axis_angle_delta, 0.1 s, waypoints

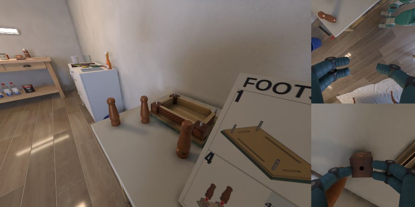R 389 -492 814, 0 -1 -100, 15 99 -1, 36, tips 0 -30 131, 12 24 131, -12 24 131. L 362 302 1105, 0 0 -100, -100 -4 0, 48, tips 0 33 130, 12 -32 131, -12 -32 130. Base. Head 0 28. Camera 199 0 1067, 88 0 -47, 0 -100 0

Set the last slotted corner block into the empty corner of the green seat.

right position: 1.0 1.2 1.6; rotation: 0.29 -0.03 -0.96 0.9; gripper: 2.2; thumb: 0.0 2.2 -1.2; index: 0.0 -1.8 -0.9; middle: 0.0 -1.8 -0.9
left position: 0.0 0.0 0.0; rotation: -0.98 0.04 0.20 0.4; gripper: 4.9; thumb: 0.0 0.1 0.0; index: 0.0 0.0 0.0; middle: 0.0 0.0 0.1
base: 0.0 0.0 0.0
